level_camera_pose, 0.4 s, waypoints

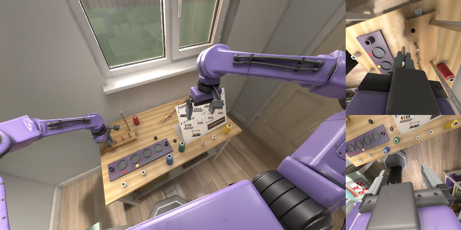R 112 353 317, 0 100 0, 95 0 31, 94. L -389 649 340, 0 100 0, -2 0 100, 11. Base. Camera 782, 0 76 65, 100 0 0
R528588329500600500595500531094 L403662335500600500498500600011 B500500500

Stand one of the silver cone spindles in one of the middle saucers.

L424662325500600500448500586000
